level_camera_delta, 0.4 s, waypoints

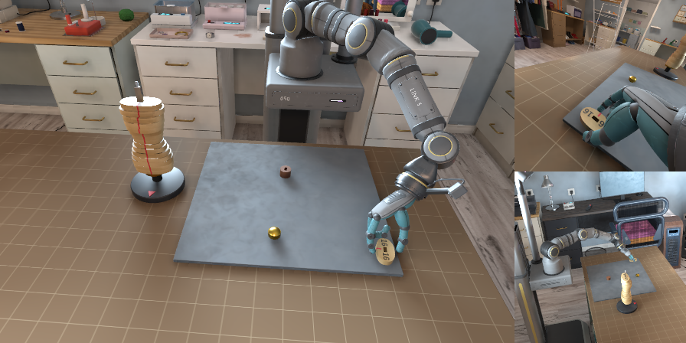R 261 527 434, 3 86 -50, -100 0 -7, 27, tips 13 12 104, 13 66 105, 5 36 62. Base. Camera 549, 1 62 79, 100 -1 0

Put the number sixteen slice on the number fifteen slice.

R500502500500500500491t500505500i500496500m500500500 B500500500
